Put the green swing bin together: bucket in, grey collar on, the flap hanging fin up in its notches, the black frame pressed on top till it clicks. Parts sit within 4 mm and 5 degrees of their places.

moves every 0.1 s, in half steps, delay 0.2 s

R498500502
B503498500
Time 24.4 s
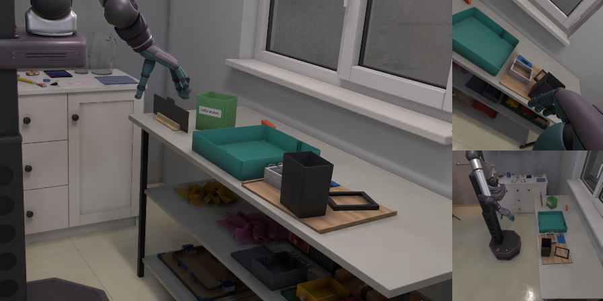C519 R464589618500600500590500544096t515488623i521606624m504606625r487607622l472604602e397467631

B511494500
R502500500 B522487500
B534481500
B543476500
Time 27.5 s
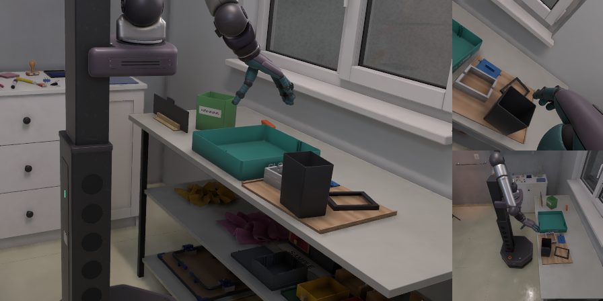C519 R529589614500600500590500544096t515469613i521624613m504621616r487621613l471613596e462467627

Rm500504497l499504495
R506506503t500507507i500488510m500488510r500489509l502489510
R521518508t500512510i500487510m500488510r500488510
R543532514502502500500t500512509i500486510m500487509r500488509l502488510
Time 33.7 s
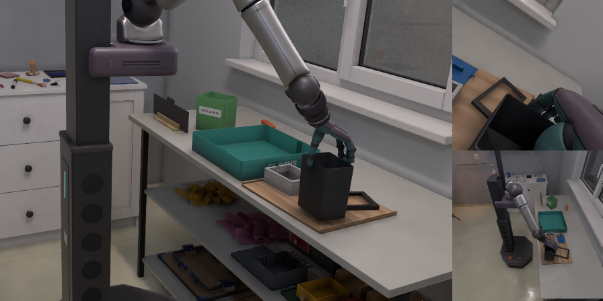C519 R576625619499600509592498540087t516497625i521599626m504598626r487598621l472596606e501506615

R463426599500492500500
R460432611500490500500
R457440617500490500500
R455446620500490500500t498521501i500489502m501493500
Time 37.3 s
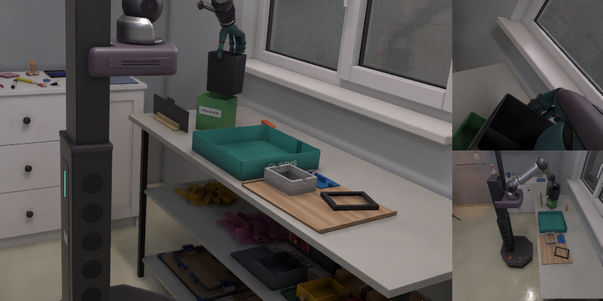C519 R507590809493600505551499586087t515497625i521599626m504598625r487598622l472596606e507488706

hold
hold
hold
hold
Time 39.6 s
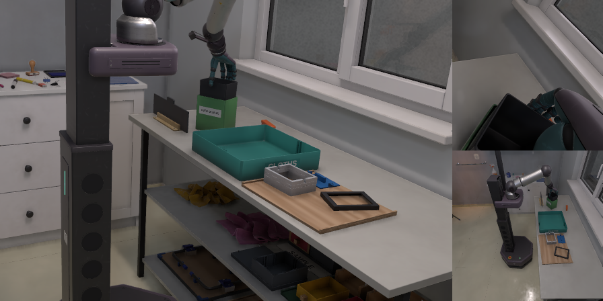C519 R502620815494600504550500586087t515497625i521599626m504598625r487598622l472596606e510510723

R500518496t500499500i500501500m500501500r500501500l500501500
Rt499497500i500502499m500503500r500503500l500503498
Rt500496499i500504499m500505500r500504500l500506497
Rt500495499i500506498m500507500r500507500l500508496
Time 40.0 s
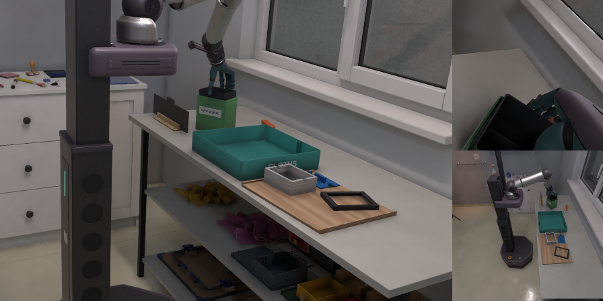C519 R502627815494600504550500586090t515495625i521600626m504599625r487598622l472595607e511516725

Rt501495499i500504499m500505500
Rt500497499i500501500l499506497
R498494498t500496499i500503499m500505498r500505498l500504497
R498476498t500492496i500507496m500507496r500507496l501504497
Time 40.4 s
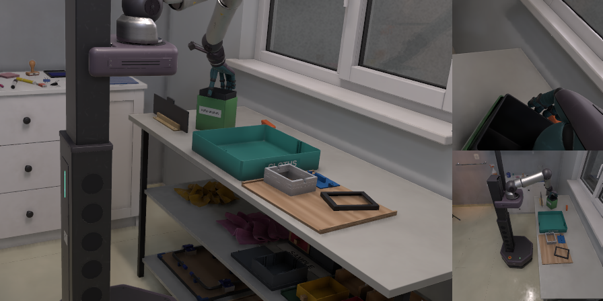C519 R502628815494600504550500586096t515489623i521606624m504605625r487605622l472602603e511516725

R501458494i500506496l501504497
R508452475i500504497
R519456449e514458455
R529464418500504500500l499503498e526458432
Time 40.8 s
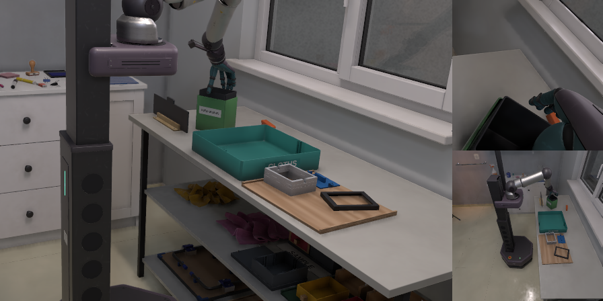C519 R502625815494600504551500586096t515481620i521609623m504611622r487612619l473604602e510513724

R537468397500506500500e532460416
R545470382500508500500t500500499e533460403
R547472376500508500500
R548478372500510500500l499503498
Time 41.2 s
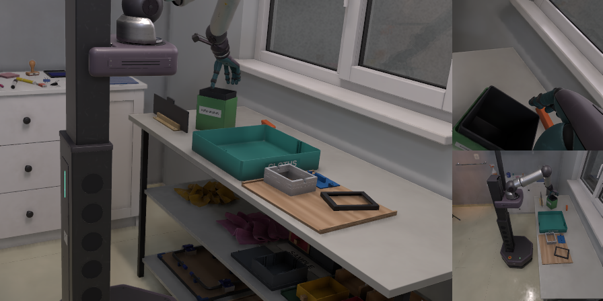C519 R506618803494600504552499585096t515481620i521609623m504613622r487613618l473606601e514506714

R548480370500510500500
R548484370500510500500l499504497e514474385
R548488370500510500500e511480380
R548492370500512502500l499504497e505486380
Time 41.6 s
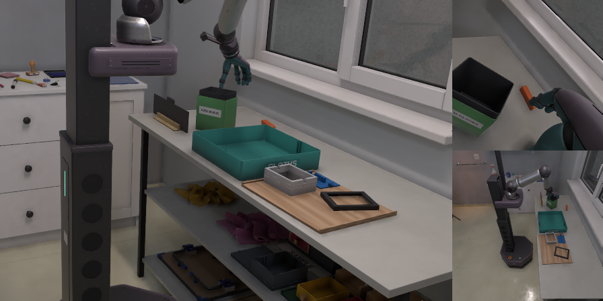C519 R515614782495600505557499582096t515481619i521609623m504613622r487613618l473606601e519499695

R548494370500512502500
R550498370500512500500
R550502370500512500500l499504497
R548508370500512500500e482502384
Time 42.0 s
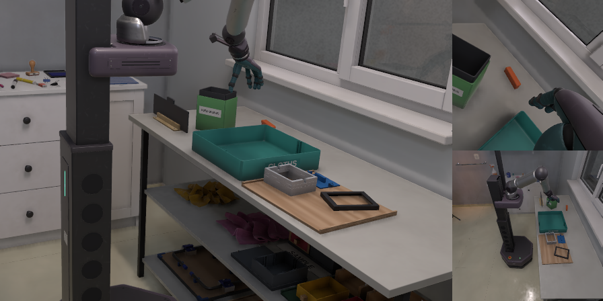C519 R524612759495600506562499578096t515481619i521609623m504613622r487613618l473608600e520496674

R548510370500512500500e478508384
R548516372500512500500
R548520372500512500500
R547526374500512500500
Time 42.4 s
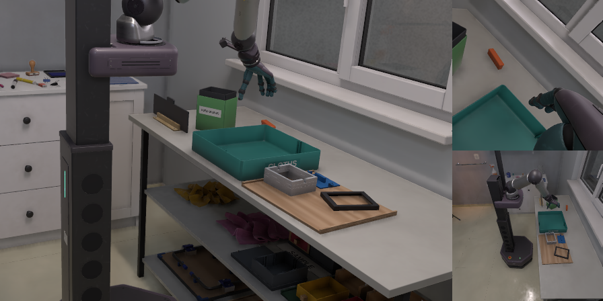C519 R533613737495600506568499573096t515481619i521609623m504613622r487613618l472609599e517496653

R547530374500512500500
R547536376500512500500
R545542378500510500500
R545550380500510500500
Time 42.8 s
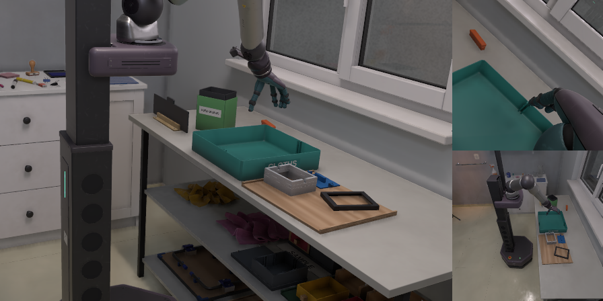C519 R542617715496600507573499568096t515481619i521609623m504613622r487613618l472610599e512499635

R543556383500510500500
R542564387500512500500
R540570391500510500500
R537576399500510500500
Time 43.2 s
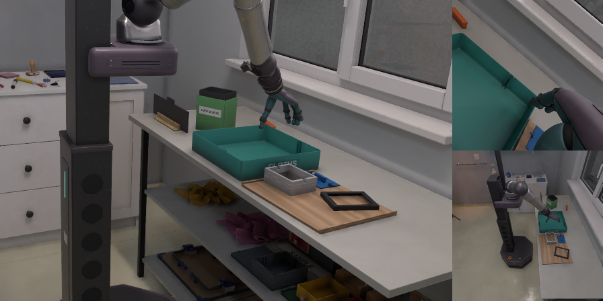C519 R551626694496600507577499564096t515481619i521609623m504613622r487613618l472610598e506506622

R532576411500508500500
R525568428500508500500l500501499
R517554445
R509532471
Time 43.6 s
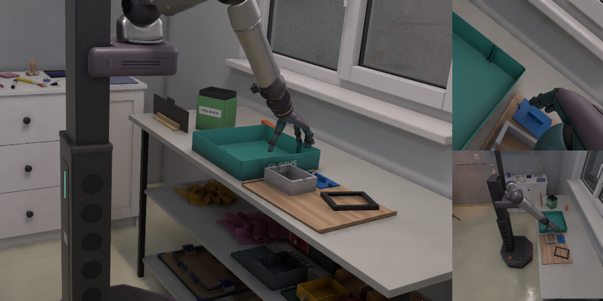C519 R558639676496600508581499559096t515481619i521609623m504613622r487613618l472610598e503519612

R503514486
R500502498
hold
hold
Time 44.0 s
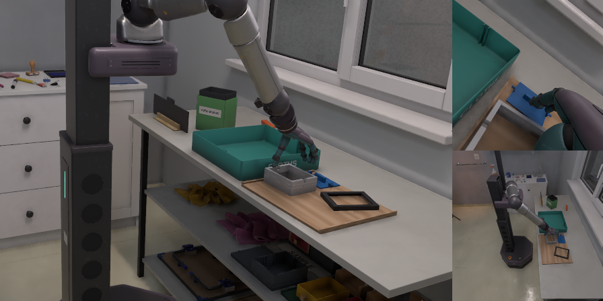C519 R561646668496600508582499557096t515481619i521609623m504613622r487613618l473608599e502526609

hold
hold
R497498506
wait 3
R496518500500502498500
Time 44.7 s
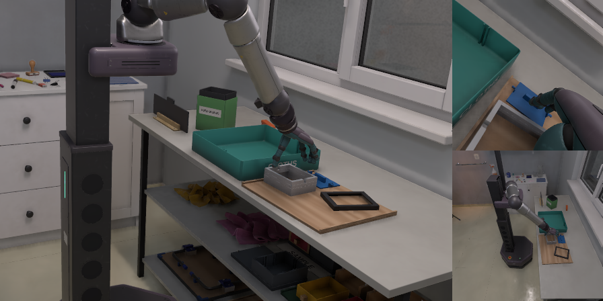C519 R561646669496600508582499557096t515481619i521609623m504613622r487613618l473608599e502526609

R496538498
R496548498
R496542498
R496528500
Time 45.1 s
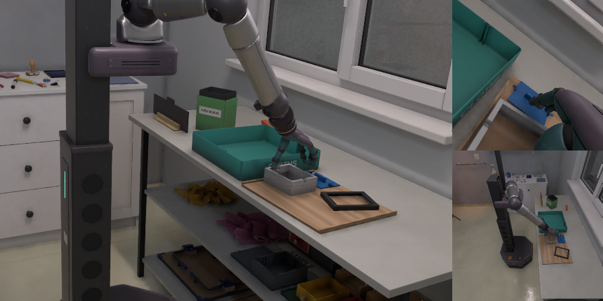C519 R561649669496600508583498556096t515481619i521609623m504613622r487613618l472609599e502530608

hold
hold
Rt500504502i500493502m500495503r500495503l500492505
Rt500511505i500485503m500489504r500489504l500487508
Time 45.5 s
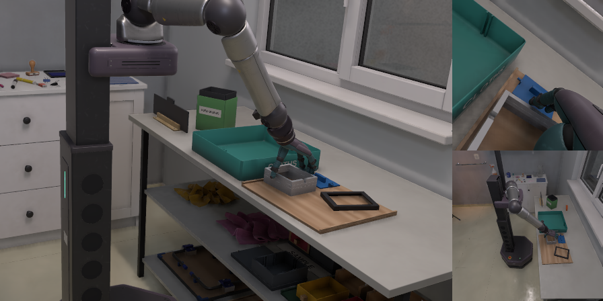C519 R560655669497600508583498556096t515481619i521609623m504613622r487613618l472609599e501536608

Ri500487502m500489503r500489503
Rt500507503i500503499m500489502r500490501l500496502
Rt500497498m500494500l500498501
Rm500495500r500495500
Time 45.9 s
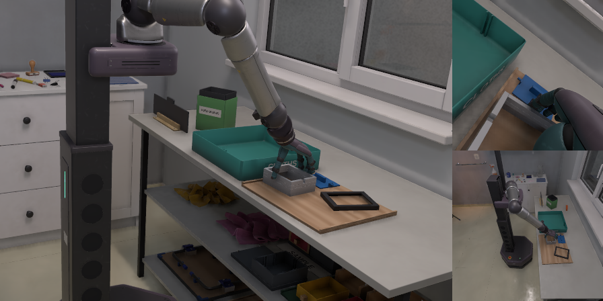C519 R560655669497600508583498556096t515485622i521599626m504604625r487604621l472597606e501536608

Rt499506501i500492501m500499500r501498500
Rt500514504i500488502m500498500r500497501
Rt500521505i500486502m500497500r500497501
Rt500517504i500491501m500495500r500495501
